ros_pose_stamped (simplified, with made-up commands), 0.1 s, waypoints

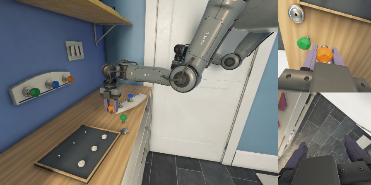R 542 -155 158, 0 0 -100, 0 -100 0, 94. L 418 475 75, 0 0 -100, 75 66 0, 37. Base. Camera -170 708 405, 77 -53 -35, -56 -83 2
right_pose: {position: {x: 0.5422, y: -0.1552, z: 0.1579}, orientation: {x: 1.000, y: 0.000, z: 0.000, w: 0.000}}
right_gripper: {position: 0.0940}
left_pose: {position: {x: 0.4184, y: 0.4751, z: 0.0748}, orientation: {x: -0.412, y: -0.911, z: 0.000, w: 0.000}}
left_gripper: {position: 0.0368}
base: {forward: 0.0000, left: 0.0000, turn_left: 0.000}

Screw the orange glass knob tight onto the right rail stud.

right_pose: {position: {x: 0.5424, y: -0.1551, z: 0.1583}, orientation: {x: 1.000, y: 0.000, z: 0.000, w: 0.000}}
left_pose: {position: {x: 0.4740, y: 0.4263, z: 0.0742}, orientation: {x: -0.400, y: -0.917, z: -0.002, w: 0.000}}
left_gripper: {position: 0.0272}
base: {forward: 0.0001, left: -0.0001, turn_left: 0.000}
